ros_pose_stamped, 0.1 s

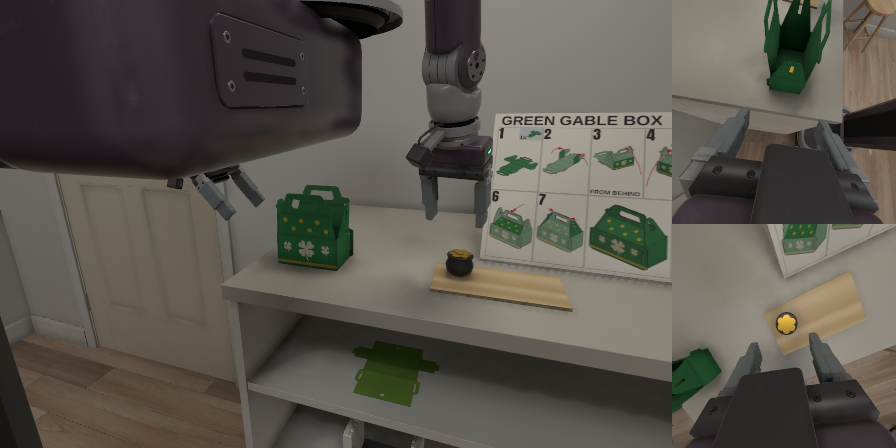R 411 -282 120, 26 -7 -96, -26 -96 0, 69. L 429 127 99, -1 -67 -74, -100 1 1, 94. Base. Camera -196 -304 290, 89 33 -30, 34 -94 -2
right_pose: {position: {x: 0.4105, y: -0.2822, z: 0.1199}, orientation: {x: 0.982, y: -0.132, z: 0.136, w: 0.017}}
right_gripper: {position: 0.0689}
left_pose: {position: {x: 0.4294, y: 0.1273, z: 0.0994}, orientation: {x: 0.657, y: -0.662, z: 0.250, w: 0.258}}
left_gripper: {position: 0.0936}
base: {forward: 0.0000, left: 0.0000, turn_left: 0.000}

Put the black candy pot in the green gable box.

right_pose: {position: {x: 0.4123, y: -0.2833, z: 0.1130}, orientation: {x: 0.982, y: -0.132, z: 0.135, w: 0.017}}
left_pose: {position: {x: 0.4296, y: 0.1273, z: 0.0992}, orientation: {x: 0.657, y: -0.662, z: 0.250, w: 0.258}}
